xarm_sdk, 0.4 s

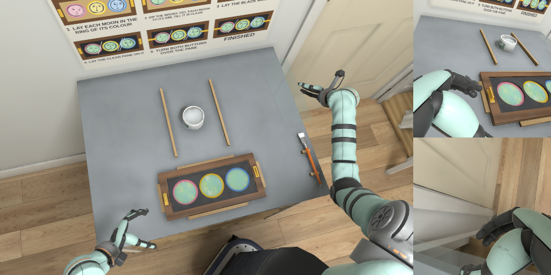R 385 -666 10, 93 -2 -37, -34 -47 -82, 39, tips 13 14 104, 18 65 105, 4 65 105. L 471 60 112, -56 -58 -59, -81 52 27, 81, tips 13 10 103, 18 -89 104, 3 -89 106. Base. Camera 348 51 980, 18 -32 -93, -78 -62 6
right.set_servo_cartesian([385.3, -665.6, 9.6, -114.3, -26.2, -80.0])
right.set_gripper_position(407)
right.move_thumb(12.7, 14.0, 104.4)
right.move_index(17.9, 65.3, 105.1)
right.move_middle(3.5, 65.1, 105.1)
left.set_servo_cartesian([471.1, 60.1, 111.9, 155.3, -49.9, -103.0])
left.set_gripper_position(850)
left.move_thumb(12.6, 10.3, 103.1)
left.move_index(17.8, -88.9, 104.0)
left.move_middle(3.4, -89.4, 105.5)
base.move(0.0, 0.0, 0.0)

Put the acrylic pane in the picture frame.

right.set_servo_cartesian([388.0, -660.7, 6.6, -114.3, -26.2, -80.0])
right.set_gripper_position(410)
right.move_thumb(12.6, 14.6, 104.5)
right.move_index(17.9, 65.4, 105.0)
right.move_middle(3.6, 65.2, 105.0)
left.set_servo_cartesian([471.0, 60.0, 111.9, 155.3, -49.9, -103.0])
left.move_thumb(12.6, 10.4, 103.1)
left.move_index(17.8, -89.1, 104.0)
left.move_middle(3.4, -88.8, 105.2)
base.move(0.0, -0.1, 0.0)
